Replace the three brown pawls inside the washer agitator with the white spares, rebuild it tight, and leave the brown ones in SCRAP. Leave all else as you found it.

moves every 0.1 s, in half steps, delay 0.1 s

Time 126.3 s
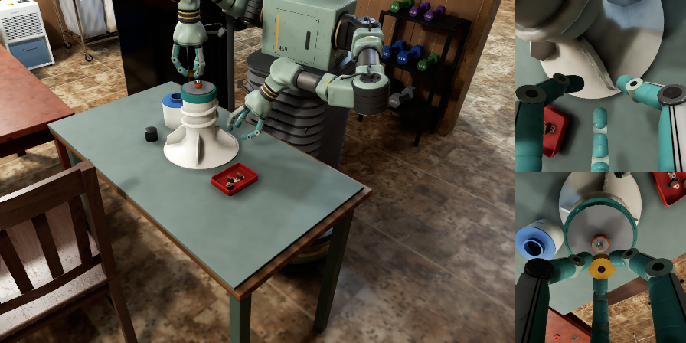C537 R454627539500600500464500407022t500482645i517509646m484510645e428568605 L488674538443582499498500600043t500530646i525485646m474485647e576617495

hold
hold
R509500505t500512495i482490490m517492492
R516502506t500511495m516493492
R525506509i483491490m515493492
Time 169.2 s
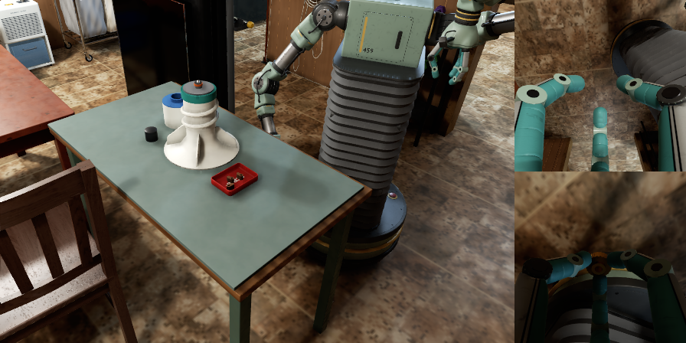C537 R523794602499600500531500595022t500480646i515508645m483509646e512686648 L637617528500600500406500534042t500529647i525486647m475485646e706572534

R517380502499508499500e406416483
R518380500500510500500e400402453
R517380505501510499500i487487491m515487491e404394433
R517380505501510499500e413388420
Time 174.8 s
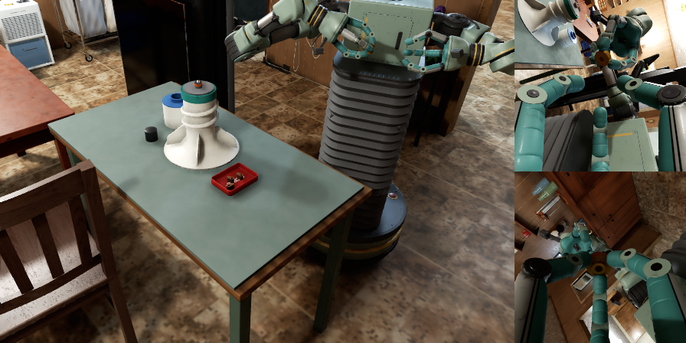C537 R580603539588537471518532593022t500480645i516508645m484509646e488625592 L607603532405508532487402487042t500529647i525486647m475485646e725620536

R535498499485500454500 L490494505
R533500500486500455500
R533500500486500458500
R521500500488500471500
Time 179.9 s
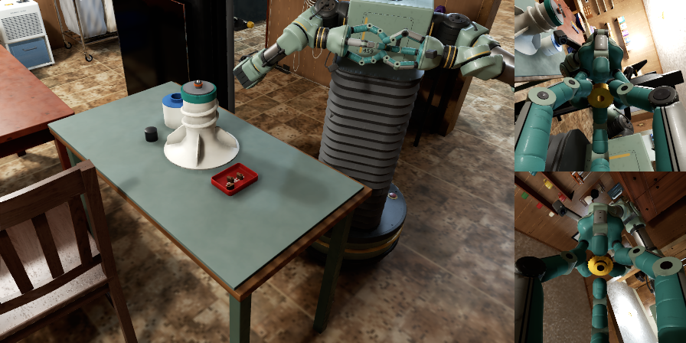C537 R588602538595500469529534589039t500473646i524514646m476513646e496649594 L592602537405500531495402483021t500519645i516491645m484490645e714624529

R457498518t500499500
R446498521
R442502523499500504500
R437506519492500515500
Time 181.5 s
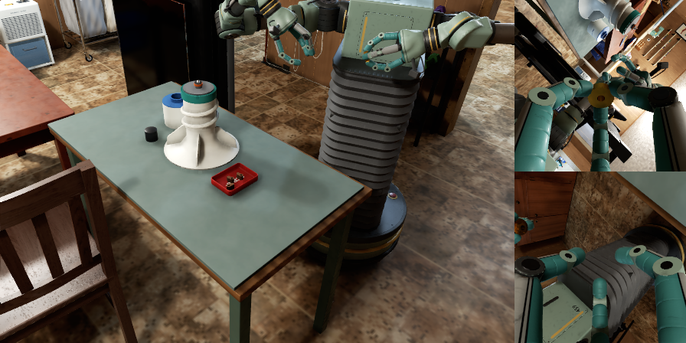C537 R535615549562576480446559560040t500472646i524514647m475514647e478613613 L579608532415545528458474413021t500519645i516491645m484491644e700585525

R408520519493446571500 L474506493558452442500t500482491i478511486m522514485
R405522520497444570500 L474504493555448442500
R400524518502444566500 L474504493553444443500
R396526520505444563500 L474504493551440443500
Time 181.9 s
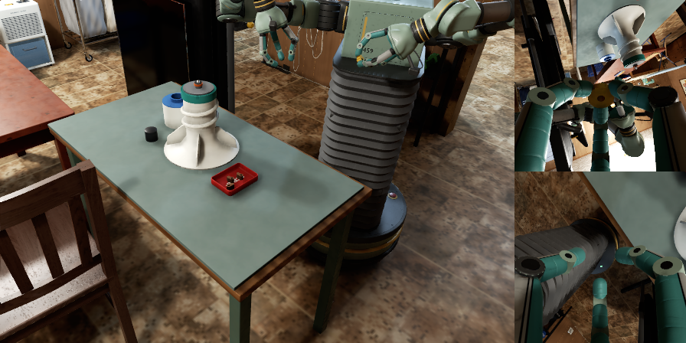C537 R518619551532594490413533536040t500472646i524514647m475514647e478600614 L575610530426562524481516403021t500519645i515491645m483491645e689569529

R400524518509450553500 L476506494546436445500
R415520518508460542500 L474506493542434447500
R440514513507472528500 L473506494538432448500i479511487m522513485
L473506494537428450500
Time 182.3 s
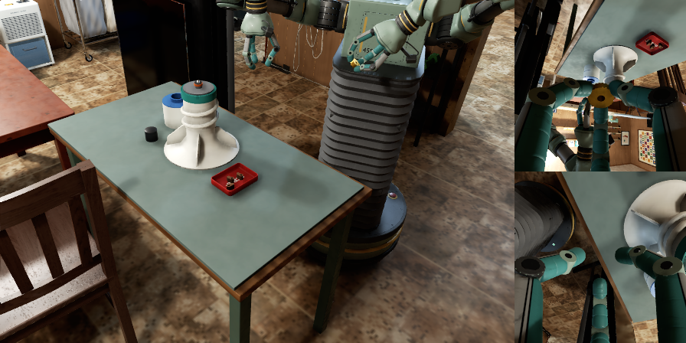C537 R500624555503600500401503510040t500472646i524514647m475514647e479590618 L570612529442579519530542414021t500519645i515491645m483491645e671552537

L474506493534426450500
R501498501 L474506493530424452500
L473506492526422453500e395482540
L471506493522420455500e399502525
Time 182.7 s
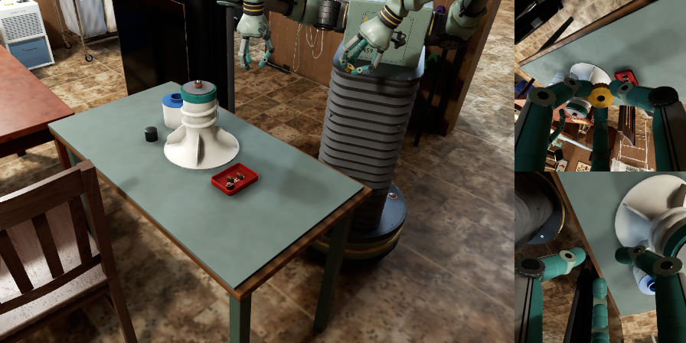C537 R498625555501600500400501507040t500472646i524514647m475514647e479589618 L566613527457589514568542440021t500519645i515491645m483491645e658545544

L470508492517418457500e404518514
L470510492513416458500e402524514
L468510490508414458500e397532516
L467510492503414460500e396540514
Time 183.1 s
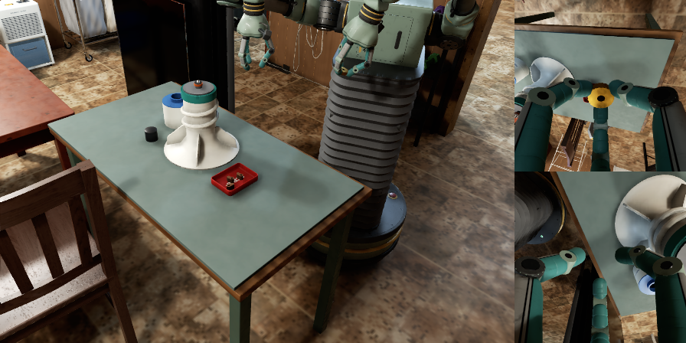C537 R498625555501600500400501507040t500472646i524514647m475514647e479589618 L561615525476597508595526483021t500519645i515491645m483491645e642546548

L464512492499414462500e394554510
L461512489497416465500e393566509
L468512490496430472500e407564508
L480506495496456483500e438546504
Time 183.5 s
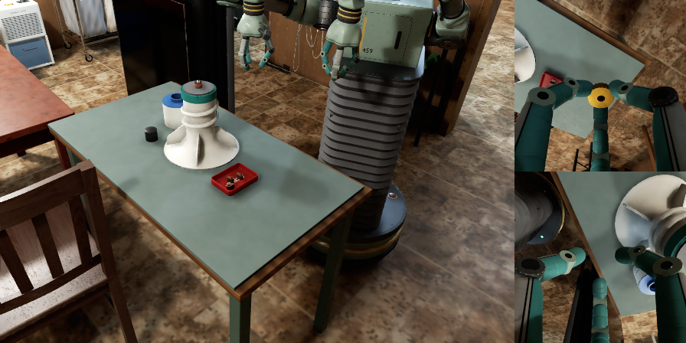C537 R498625555501600500400501507040t500472646i524514647m475514647e479589618 L555618523495600501595504530021t500519645i515491645m483491645e626553550

L494502500e469524502
hold
hold
hold
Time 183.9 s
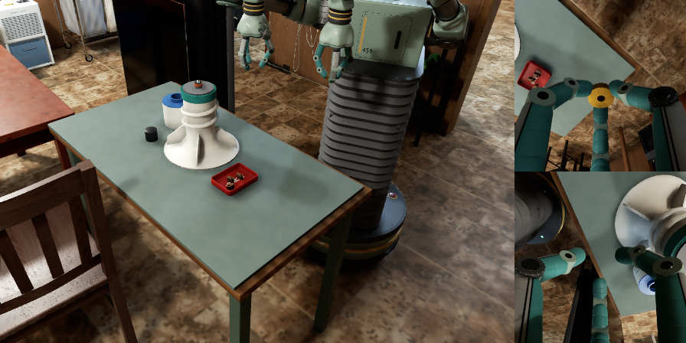C537 R498625555501600500400501507040t500472646i524514647m475514647e479589618 L554619522500600500590500543021t500519645i515491645m483491645e619557551

hold
hold
L504498501
R503496500 L507498501
hold
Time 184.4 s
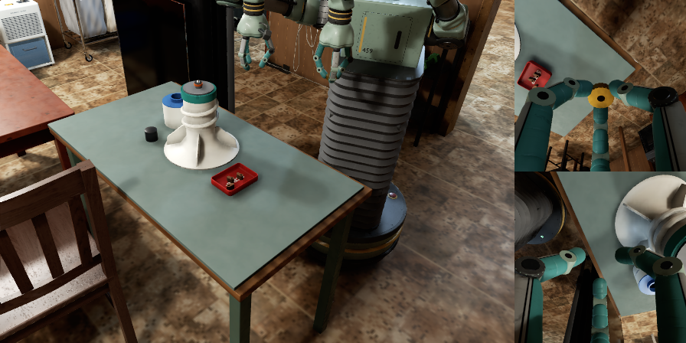C537 R498625555501600500400501507040t500472646i524514647m475514647e479589618 L553619522500600500590500543021t500519645i515491645m483491645e619557551

hold
hold
hold
B502498498
R504498501 B506490494
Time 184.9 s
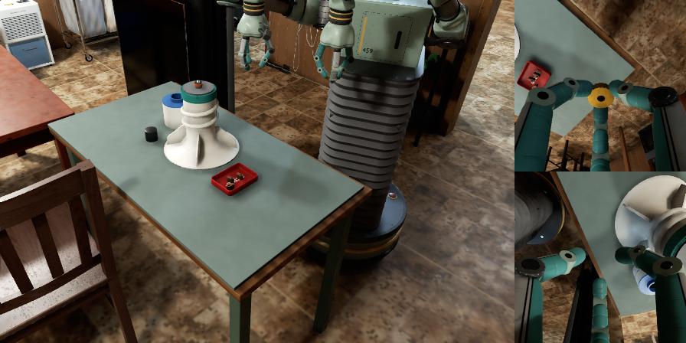C537 R498625555501600500400501507040t500472646i524514647m475514647e479589618 L554619522500600500590500543021t500519645i515491645m483491645e619557551

B512480487
B518468481
B524459474
B528451470
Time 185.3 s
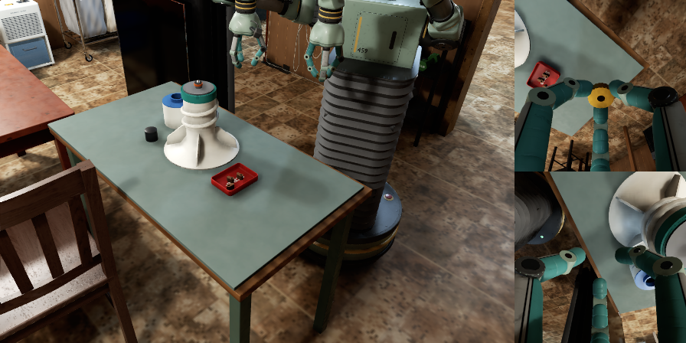C537 R489624557500600500401500510040t500472646i524514647m475514647e470589620 L544618523500600500592500540021t500519645i515491645m483491645e608558549

L496498504 B531445466
B533442464
B534441463
B533442463
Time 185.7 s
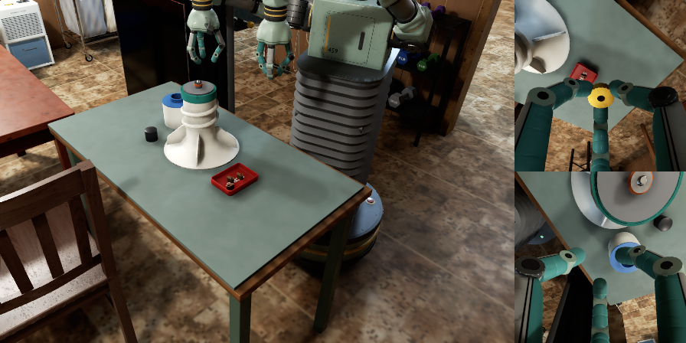C537 R456625565501600500402501519040t500472646i524514647m475514647e445589630 L507619526500600500595500531021t500519645i515491645m483491645e575557546

B531445465
Lt499483491i480511488m523513485 B528451469
B524459474
B519469480
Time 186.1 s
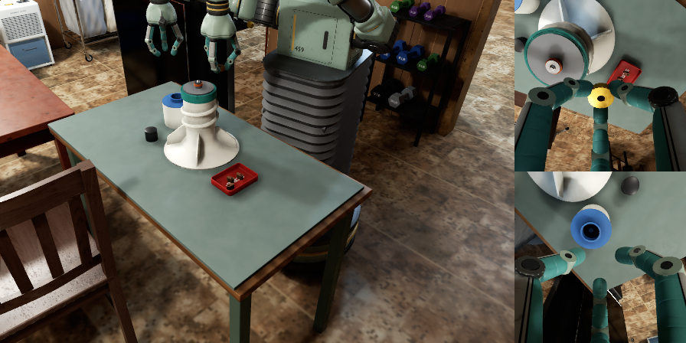C537 R424625577501600500404501529040t500472646i524514647m475514647e420589643 L471619533501600500598499521021t500519645i516491645m483491645e542557546

B512479487
B506490494
hold
hold
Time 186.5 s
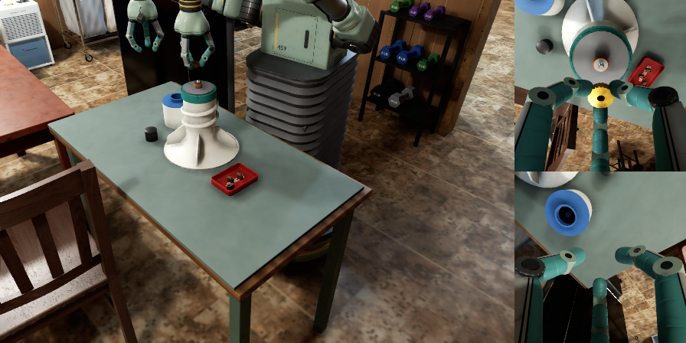C537 R411625583501600500406501533040t500472646i524514647m475514647e410589648 L456619537501600500599499517021t500519645i516492645m484491645e528556547

hold
hold
hold
hold
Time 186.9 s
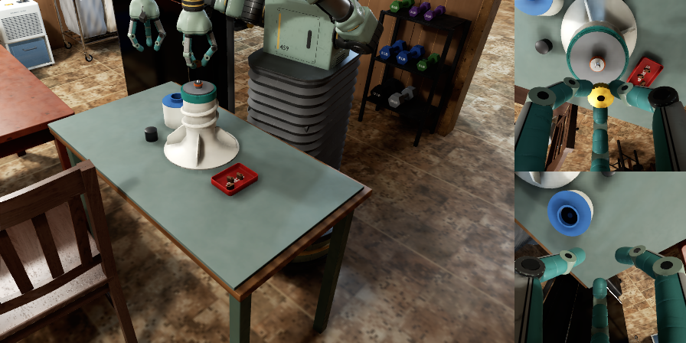C537 R413624582500600500406500533040t500472646i524514647m475514647e410589649 L457618537500600500599500517021t500519645i516492645m484491645e527557547

hold
hold
hold
hold
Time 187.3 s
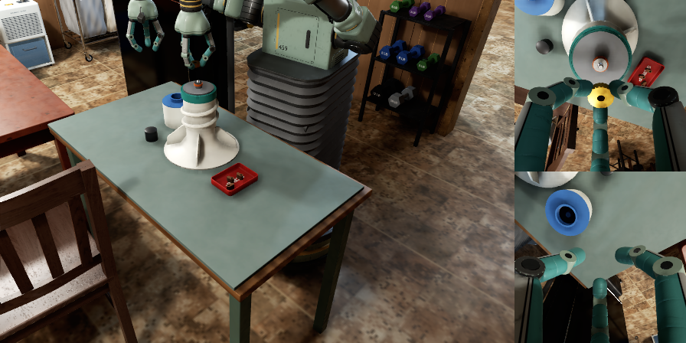C537 R412625583501600500406501533040t500472646i524514647m475514647e410589649 L457619537500600500599500517021t500519645i516492645m484491645e527557547

hold
L505508507
L506520514t499486493i483507491m519512488e499514483
L508534518t499488495i486506493m516510490e500518476
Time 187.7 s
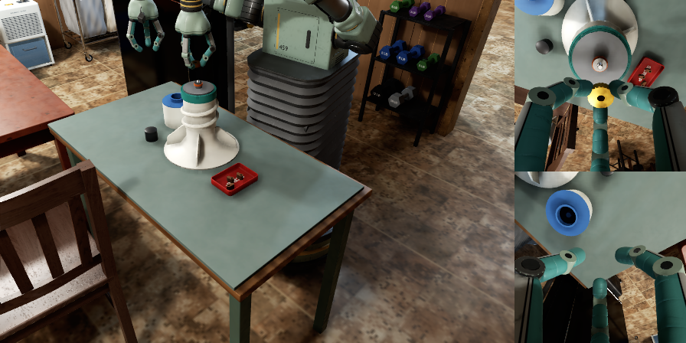C537 R412625583501600500406501533040t500472646i524514647m475514647e410589649 L457619537500600500599500517021t500519645i516492645m484491645e527557547

L509544516t499490496i488504495m514509492e500520476
L508544512t499491496i490504495m513508492
L506542508t499492496i491504496m512507493
L504530504t499492497
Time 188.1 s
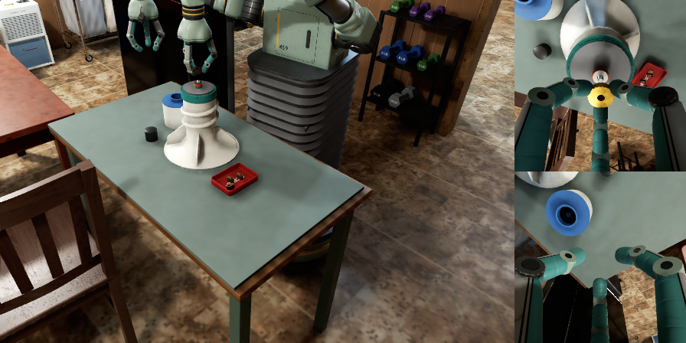C537 R412625582501600500406501533040t500472646i524514647m475514647e410589649 L457626539500600500599500517022t500520646i516491645m483491645e528559544

L504522501t499493497i492503497m511507494
L504514501t499493497
L504512501t499493497i493503497m510506495
Lt499493497
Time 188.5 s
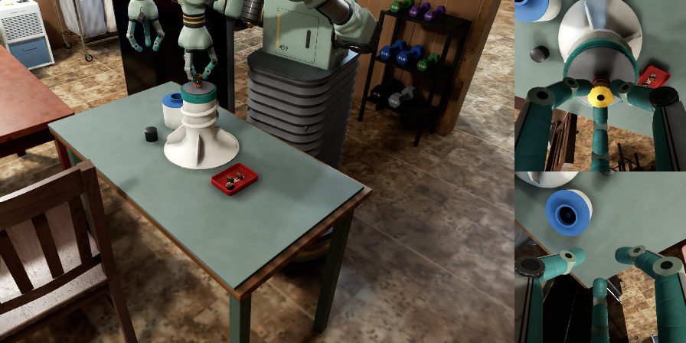C537 R412625583501600500406501533040t500472646i524514647m475514647e410589649 L457630540500600500599500517023t500520646i517491646m484491644e528560542

hold
Lt499491497i490504496m512507494
Lt499490496i489505495m513508493
Lt499490495i488505494m514509492
Lt499490495
L503502500500524500500t499490496
L503502500500566500500t499490496i489505495
